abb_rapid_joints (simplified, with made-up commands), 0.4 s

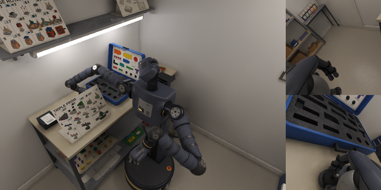R joints 14 96 -55 58 -69 95 -14, 162 -720 32, 0 0 -100, -88 47 0, 32, tips 13 23 124, 24 70 126, 6 70 125, -10 40 61, -21 40 55. L joints 58 54 -31 134 69 -100 41, 437 202 247, 0 0 -100, -94 34 0, 21, tips 15 -29 125, 24 -65 125, 7 -65 125, -10 -41 66, -21 -39 60. Torso joints 703. Base. Camera 853 568 1192, -60 -48 -64, -64 77 2
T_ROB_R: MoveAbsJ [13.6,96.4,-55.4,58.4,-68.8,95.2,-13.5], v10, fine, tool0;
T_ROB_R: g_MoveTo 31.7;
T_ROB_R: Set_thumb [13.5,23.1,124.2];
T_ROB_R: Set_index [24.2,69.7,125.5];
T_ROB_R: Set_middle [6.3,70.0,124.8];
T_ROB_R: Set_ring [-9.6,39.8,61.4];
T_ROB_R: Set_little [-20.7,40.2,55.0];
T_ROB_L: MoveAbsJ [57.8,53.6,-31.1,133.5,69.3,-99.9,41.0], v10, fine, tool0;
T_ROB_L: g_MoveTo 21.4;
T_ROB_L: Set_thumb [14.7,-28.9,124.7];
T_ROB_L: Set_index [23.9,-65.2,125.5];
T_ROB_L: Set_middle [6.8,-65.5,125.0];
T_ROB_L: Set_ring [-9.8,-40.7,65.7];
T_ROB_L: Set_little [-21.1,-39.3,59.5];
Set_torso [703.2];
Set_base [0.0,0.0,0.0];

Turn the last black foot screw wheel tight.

T_ROB_R: MoveAbsJ [11.2,91.5,-58.6,37.3,-39.7,100.7,13.2], v300, fine, tool0;
T_ROB_R: g_MoveTo 17.3;
T_ROB_R: Set_thumb [16.7,35.3,121.7];
T_ROB_R: Set_index [23.2,62.1,124.0];
T_ROB_R: Set_middle [6.3,64.4,123.3];
T_ROB_R: Set_ring [-9.6,40.2,58.1];
T_ROB_R: Set_little [-21.0,40.5,52.5];
T_ROB_L: MoveAbsJ [57.7,53.7,-31.0,133.6,69.4,-99.9,41.0], v10, fine, tool0;
T_ROB_L: g_MoveTo 21.5;
T_ROB_L: Set_thumb [14.6,-28.4,124.9];
T_ROB_L: Set_index [24.1,-65.6,125.8];
T_ROB_L: Set_middle [6.8,-65.3,124.9];
T_ROB_L: Set_little [-21.7,-39.4,59.0];
